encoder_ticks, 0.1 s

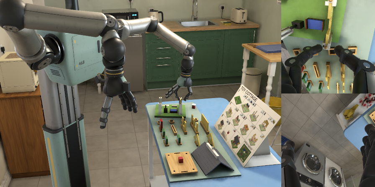R joints 138 40 -130 111 -73 31 62, 495 -253 1243, 0 0 -100, 0 100 0, 126, tips 0 -75 145, 23 74 147, 0 74 147, -23 74 147. L joints 73 92 -104 89 -65 5 -63, 295 618 935, -9 -7 -99, 86 50 -12, 22, tips 0 21 145, 23 -97 134, 0 -19 147, -23 -97 134. Torso joints 886. Base. Camera 1115 -977 1722, -54 75 -39, 82 57 -3
3622,2505,572,3307,1218,2401,2759,126,0,-75,145,23,74,147,0,74,147,-23,74,147,2883,3095,862,3056,1312,2104,1328,22,0,21,145,23,-97,134,0,-19,147,-23,-97,134,886,0,0,2048

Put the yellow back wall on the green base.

3621,2503,572,3303,1219,2401,2757,126,0,-75,145,23,74,147,0,74,147,-23,74,147,2889,3024,888,3018,1280,2104,1395,21,0,21,145,23,-102,130,0,-18,147,-23,-101,130,886,0,0,2048
